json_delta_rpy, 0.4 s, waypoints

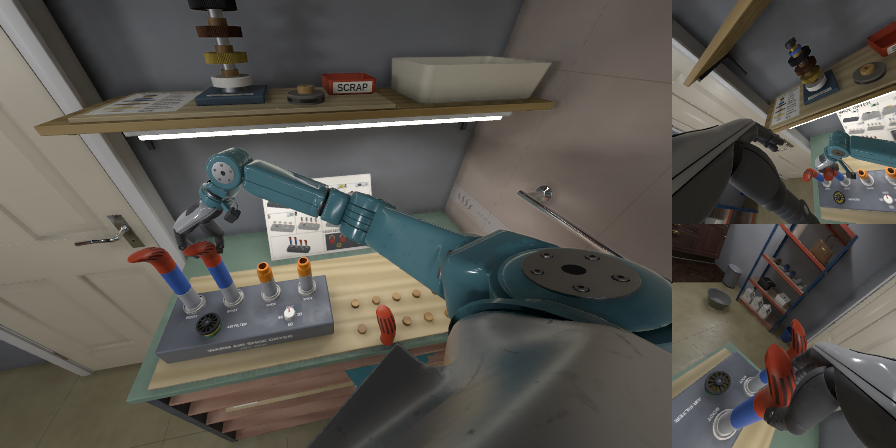R 563 -74 292, 1 1 -100, 52 85 2, 31, tips 15 22 124, 21 69 125, 4 67 125. L 400 -79 731, 0 0 -100, -100 0 0, 96, tips 15 12 123, 21 -106 124, 4 -106 125. Base. Camera 88 -57 678, 57 -51 -64, -67 -74 0

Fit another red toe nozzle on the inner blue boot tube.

{"right": {"position": {"x": -0.8, "y": -2.1, "z": -7.2}, "rotation": {"roll": -0.2, "pitch": 0.6, "yaw": 0.0}, "grip": 0.17, "thumb": {"thumb_x": 1.0, "thumb_y": 15.9, "thumb_z": -3.0}, "index": {"index_x": -1.0, "index_y": -11.1, "index_z": -2.0}, "middle": {"middle_x": 0.0, "middle_y": -5.1, "middle_z": -1.1}}, "left": {"position": {"x": 2.3, "y": -0.1, "z": -0.5}, "rotation": {"roll": 0.0, "pitch": 0.1, "yaw": 0.0}}}
